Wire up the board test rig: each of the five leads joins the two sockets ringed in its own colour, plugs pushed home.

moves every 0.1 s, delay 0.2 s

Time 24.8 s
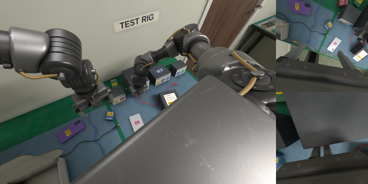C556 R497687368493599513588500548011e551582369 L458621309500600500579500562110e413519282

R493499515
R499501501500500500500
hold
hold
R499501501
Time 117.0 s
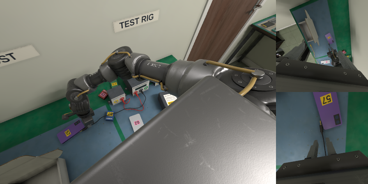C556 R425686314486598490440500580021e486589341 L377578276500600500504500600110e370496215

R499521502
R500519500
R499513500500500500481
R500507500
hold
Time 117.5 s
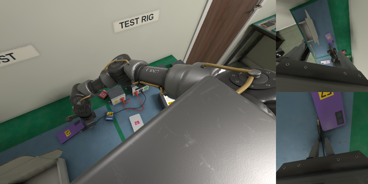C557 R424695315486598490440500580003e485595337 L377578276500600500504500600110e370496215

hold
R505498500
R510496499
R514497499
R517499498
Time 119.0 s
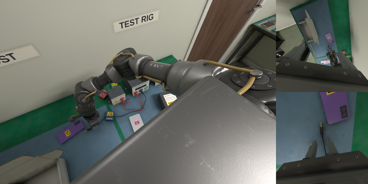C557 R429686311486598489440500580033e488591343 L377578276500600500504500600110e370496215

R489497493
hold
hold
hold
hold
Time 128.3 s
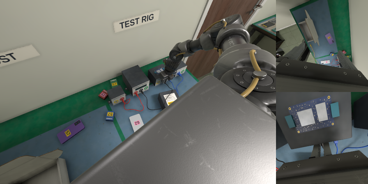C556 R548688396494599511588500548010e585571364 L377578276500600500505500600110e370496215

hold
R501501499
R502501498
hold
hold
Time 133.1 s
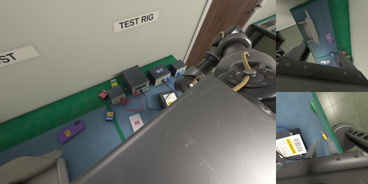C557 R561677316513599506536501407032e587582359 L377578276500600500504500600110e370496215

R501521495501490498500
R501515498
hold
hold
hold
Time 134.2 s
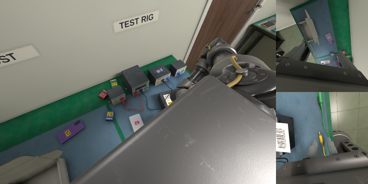C557 R559689314515599509554500416023e582592357 L377578276500600500504500600110e370496215

R499514500
hold
hold
R500500500
hold
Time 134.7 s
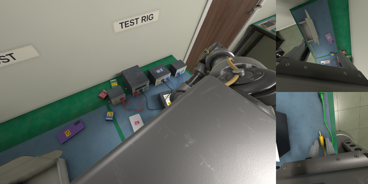C557 R558695315515599509554500416023e583595355 L377578276500600500504500600110e370496215

hold
R500500500500500500477
hold
hold
hold
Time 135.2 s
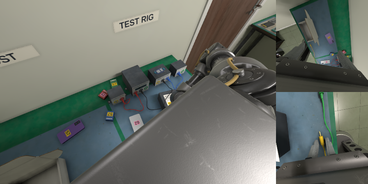C557 R558695315515599509553500416011e583595355 L377578276500600500504500600110e370496215

hold
hold
R499485500
R496471501500502501500
R489465505499511502500
R483465508499521503500e481480517
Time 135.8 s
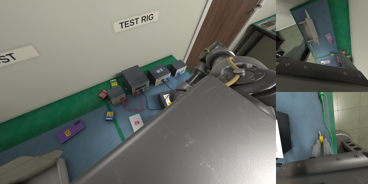C557 R557689315514599509553500415011e582592357 L377578276500600500504500600110e370496215

R477469511499533503500e478477518
R475476512500541503500
R474481513502545502500
R476483513503545502500
R478485515504546502500
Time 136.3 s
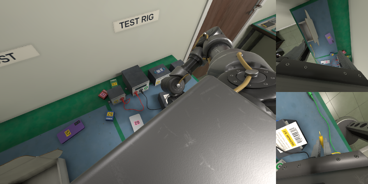C557 R546674320511599501495502400011e574581365 L377578276500600500505500600110e370496215

R481488516505546502500e487484507
R483490516506547502500
R486491517506547502500
R488493518505547503500
R490494519506546504500
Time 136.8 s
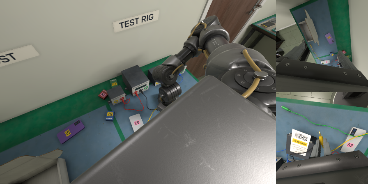C557 R536668329508600502422508438011e568574368 L377578276500600500505500600110e370496215

R492496519506547505500
R494497519505547505500e509489500
R494497520505547505500
R495497520505547506500
R497499520504546506500
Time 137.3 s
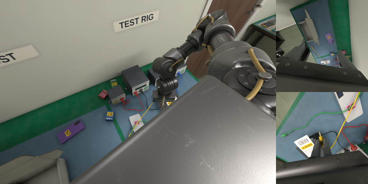C557 R532666339503600507402502519011e572569369 L377578276500600500504500600110e370496215

R498500519503546507500
R499500520502547507500
R500500520502546507500
R500501520501546508500e514495495
R500502520501546508500
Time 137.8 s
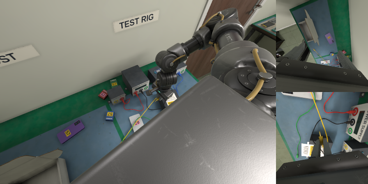C557 R531666350499599511451490587011e580567366 L377578276500600500504500600110e370496215

R501502521500546508500
R503504521499546508500
R504505522499546508500
R506506522499546508500
R508508522499546509500e513498494
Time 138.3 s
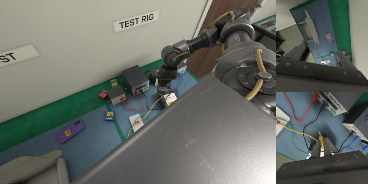C557 R532668362495599514542490590011e587566363 L377578276500600500505500600110e370496215

R511510524498544509500
R517516528498534507500
R522522532499523504500
R520527530500511502500
R513529525500504501500
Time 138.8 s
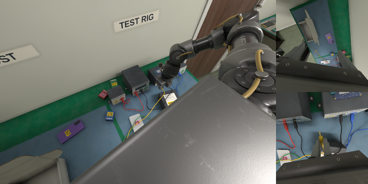C556 R540675375492599515586499550011e594567360 L377578276500600500505500600110e370496215

R504528518
R497523513
R496514507
hold
hold
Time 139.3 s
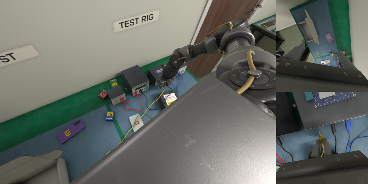C557 R542687384492599515588500547011e589574361 L377578276500600500504500600110e370496215

hold
R500500501
R498500503500499500500
R496501504
R497501505
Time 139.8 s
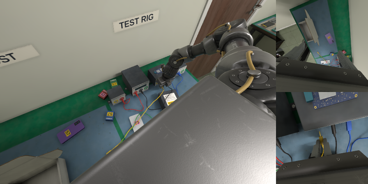C557 R541687384492599515588500548011e589574361 L377578276500600500504500600110e370496215

R498500505
R498499506
R497500506
R497500505
R496500506
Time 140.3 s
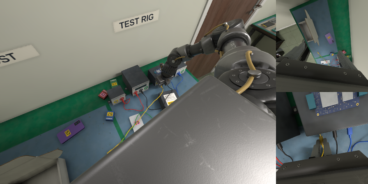C556 R540687387492599515588500548011e587574362 L377578276500600500505500600110e370496215

R496501506
R495501507
R495501507
R495501508e492498504
R494501509e492498504
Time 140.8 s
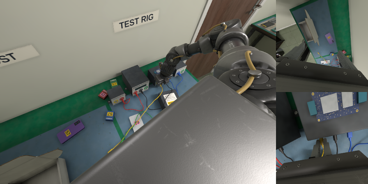C556 R539687389492599514588500548011e585575363 L377578276500600500505500600110e370496216

R493501511e495500502 L499501502
R492501512 L499501502
R492501512
R491501513502500501500
R490501515
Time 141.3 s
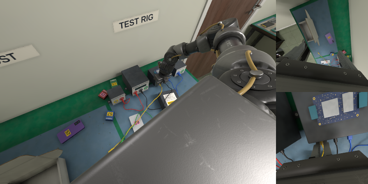C556 R538687391493599513588500548011e582574365 L377578276500600501505499600110e369496216

R499502502500500500500
hold
hold
R499501501
R499501501 L501500500
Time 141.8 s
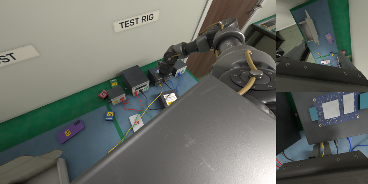C557 R539688390494599512588500548011e583574363 L377578276500600500505500600110e370496215

hold
R500501501
R501501499
R501501498
hold
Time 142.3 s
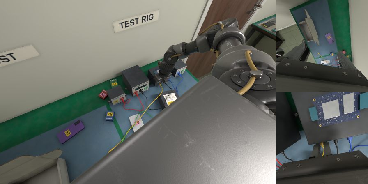C557 R539688390493599512588500548011e583574364 L378578276500600500504500600110e370496215

hold
hold
R502501498500500500512
hold
hold
R500500499
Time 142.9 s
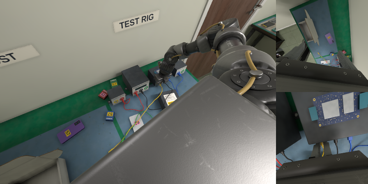C557 R539688390493599513588500548023e584574363 L378578276500600500505500600110e370496215

hold
R499491497 L499500499
R500478493
R496470486500497500500
R488470477500493499500
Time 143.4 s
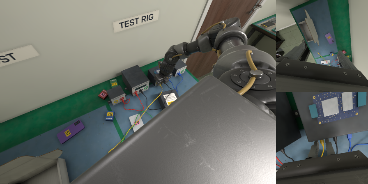C557 R539684388493599513588500548023e586572362 L377578276500600500505500600110e370496215

R477479469500487498500e492492505
R465490462500480497500e475498511
R457498459500476496500e463505514
R455501458500474496503
R456502458499474496500 L500500501
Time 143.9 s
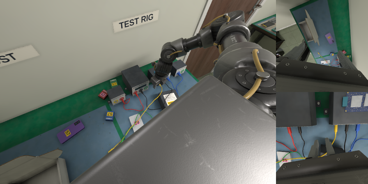C557 R525675372494599512571496570023e579569366 L377578276500600500504500600110e370496215

R457502457499473496504
R458501456499472496500
R458501456499472496500e437509504
R459501454499473497500e435508499
R461501453499473497504e436509494
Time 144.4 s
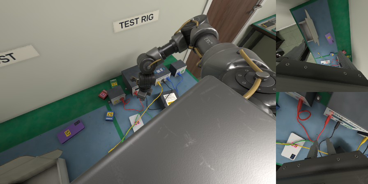C557 R502675349496600508528494596027e550575370 L377578276500600500504500600110e370496215

R464501451499474497500e437511489
R466501449499474497500e436511484 L500500499
R468501447498475498500e437509479
R469501446498475498503e439510474
R472501445498476498500e442511469
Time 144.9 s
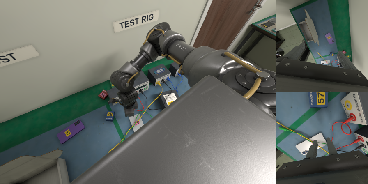C557 R483676323498600504480495598031e517581364 L377578276500600500505500600110e370496215

R473501443498478498500e440504464
R473501443499480499500e439498459
R473501443499482499500e445500455
R477503447498486499500e458506457
R480508454499491499500
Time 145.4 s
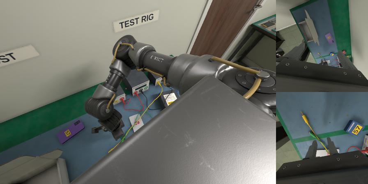C557 R468677293500600502443499582034e485583344 L377578276500600500505500600110e370496215

R486514469499495500500
R493520485
R498517496
R500508500
hold
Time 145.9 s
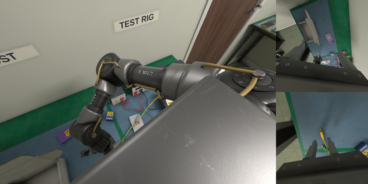C556 R462684279501600500436500577034e477589331 L377578276500600500505500600110e370496215

hold
R500501499500500500495
R500507500500499500500
R500514501500498501494
R500519502500497501500
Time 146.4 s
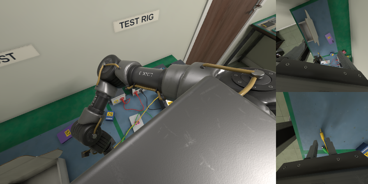C556 R462685279501600500436500576029e478591331 L377578276500600500505500600110e370496215

R500521502
R500518500500499500500
R500512500
R500506500e505507499
hold
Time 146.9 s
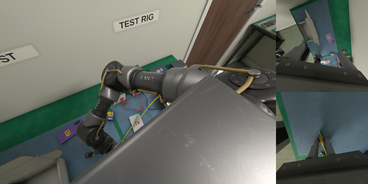C557 R461695279500600500433500574023e480597330 L377578276500600500504500600110e370496215

hold
R500500500500500500477
hold
hold
hold
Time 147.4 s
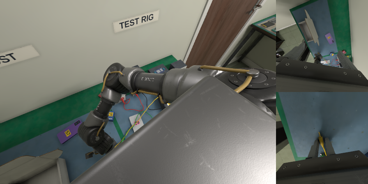C557 R461696279500600500433500575021e481598330 L377578276500600500504500600110e370496215

hold
hold
hold
hold
R500486500
R500473503
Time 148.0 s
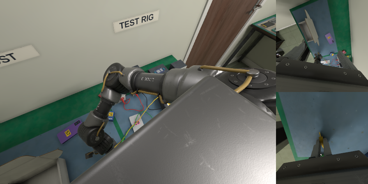C557 R461696279500600500433500575011e481598330 L377578276500600500504500600110e370496215

R500468511500504500500
R501471520500510500500
R501479529500520500500
R502487536500529500500
R505493541500536500500e525492529
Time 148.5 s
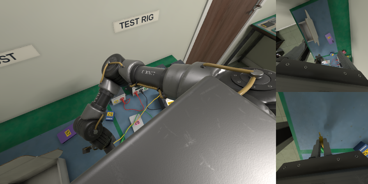C556 R461682285499600500441499581011e483589339 L377578276500600500504500600110e370496215

R507496542500540500500e529494529
R508498540500541500500e531497526 L501499500
R509498540500542500500e532498524
R510499540500543500500e533499522
R511500539500542500500e533498520
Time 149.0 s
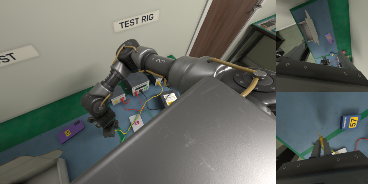C557 R464679306500600500507500600011e498586353 L377578276500600500504500600110e370496215

R512499540500541500500
R512500540500540500500
R509503536500535500500
R506507532500529500500 L500500500
R500516527501519500500
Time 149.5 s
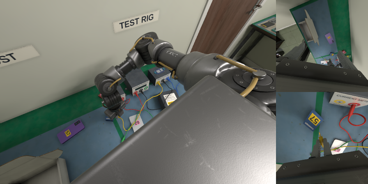C557 R470679327500600500574500568011e515586361 L377578276500600500504500600110e370496215

R494523523501509500500
R491519521
R490510520
R493504512
hold
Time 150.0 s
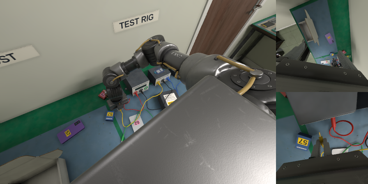C557 R468688342500600500588500548011e518590361 L377578276500600500504500600110e370496215

hold
hold
hold
R499500500
hold
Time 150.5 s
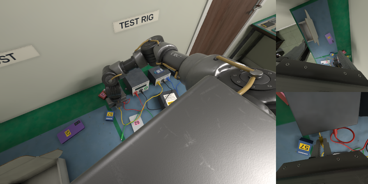C557 R467688343500600501587500548011e517590361 L377578276500600500505500600110e370496215

R500499500
hold
hold
hold
R500500501499501500500
R500500503 L500500499
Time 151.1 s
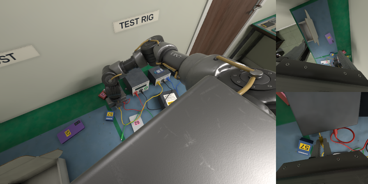C557 R467688343500600501587500548011e517589361 L377578276500600500505500600110e370496215

R500500505
R499500506
R498500506 L500500501
R498499505
R497499504
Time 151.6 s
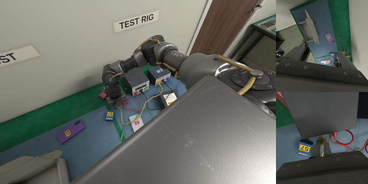C557 R467688345500600500588500548011e518589361 L377578276500600500504500600110e370496215

R497500505
R497500506
R498500507
R498500507
R497500508 L501500501
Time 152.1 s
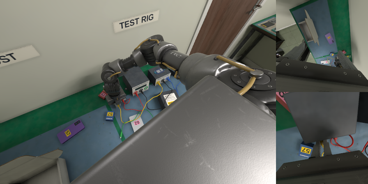C556 R466688347500600499588500548011e517589361 L377578276500600500505500600110e370496216

R497500508
R497500508
R496500510
R495500512
R494500513 L499500502
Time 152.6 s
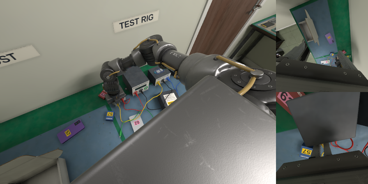C556 R465688349501600498588500548011e515589361 L377578277500600501504500600110e369496216

R495500512
R494500513
R500501502500500500500
R500501502502501501500
hold
